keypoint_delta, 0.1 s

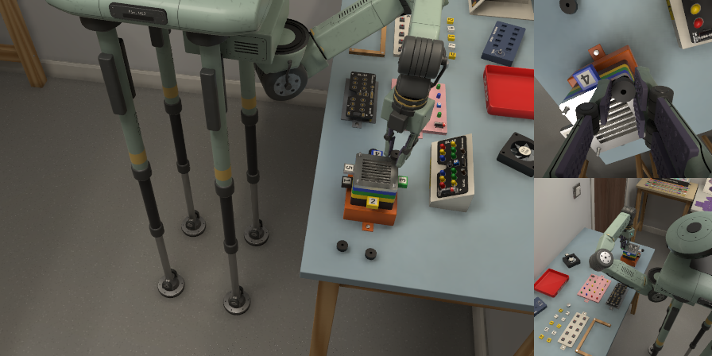R 267 887 814, 0 100 0, 81 0 -59, 22. Base. Camera 1025, 0 77 64, 100 0 0

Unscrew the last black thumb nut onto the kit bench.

R500488500505500497495500503 B500500500
